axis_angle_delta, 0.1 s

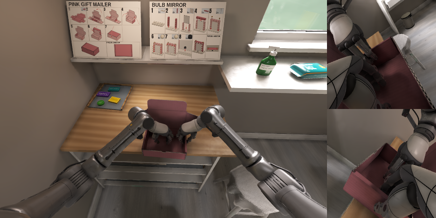R 575 -105 810, -1 0 -100, -2 100 0, 5, tips 18 46 133, 25 67 134, 6 67 134, -11 66 131. L 572 29 798, 0 0 -100, -11 99 0, 36, tips 15 -29 133, 25 -81 136, 6 -80 136, -11 -81 132. Base. Head 2 45. Camera 139 3 1490, 71 3 -71, 4 -100 0

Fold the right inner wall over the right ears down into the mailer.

right position: -0.1 0.0 0.1; rotation: -0.11 -0.78 -0.62 0.1; gripper: 0.0; thumb: -0.3 0.8 -0.3; index: 0.0 -0.3 -0.1; middle: 0.0 -0.1 0.0; ring: 0.0 -0.2 0.0
left position: -0.8 0.5 5.0; rotation: 0.00 0.01 1.00 7.0; gripper: 4.3; thumb: -0.1 0.8 0.1; index: 0.0 0.0 0.0; middle: 0.0 0.0 0.0; ring: 0.0 0.1 0.0
base: 0.0 0.0 0.0
